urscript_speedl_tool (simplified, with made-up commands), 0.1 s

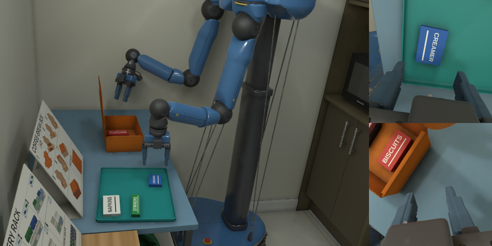R -259 712 1890, -19 90 -40, -86 5 51, 44. L -44 761 1355, 0 100 1, -99 0 -11, 74. Base. Camera 1648, 4 40 92, 100 -9 0

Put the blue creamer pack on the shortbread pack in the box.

right: speedl(in_tool([0.000, 0.000, 0.000, 0.00, 0.00, 0.00]), a=5)
right: rq_move(135)
left: speedl(in_tool([0.075, -0.005, 0.144, -0.02, 0.05, 0.06]), a=5)
left: rq_move(67)
set_base([0.000, 0.000, 0.00])
